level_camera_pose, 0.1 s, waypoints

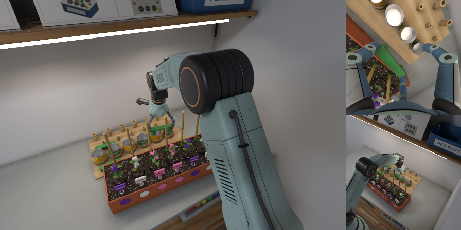R -66 535 600, -5 98 18, 67 -10 74, 107, tips 0 -64 147, 48 28 148, -56 33 147. Base. Camera 1574, 0 63 77, 100 0 0
R483634400495598518567490574107t500500500i500500500m500500500 B500500500

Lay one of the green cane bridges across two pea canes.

R493616400495598517570491571092t500506501i501500499m506492501
